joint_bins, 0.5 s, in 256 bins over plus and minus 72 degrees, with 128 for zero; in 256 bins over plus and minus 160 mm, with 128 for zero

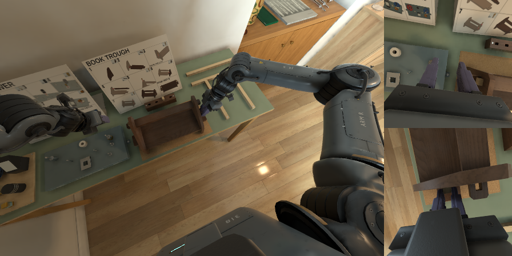R joints 83 54 -94 102 -62 11 50, 482 -198 103, 0 44 -90, 100 -2 -1, 17. L joints 116 45 -123 107 -58 -8 -32, 573 253 195, 42 -1 -91, -3 -100 0, 40. Torso joints 416. Base. Camera 211 -22 703, 33 -14 -93, -39 -92 0

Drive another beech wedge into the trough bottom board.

126 127 127 127 130 125 127 1 128 128 128 128 128 128 128 109 128 128 128 128
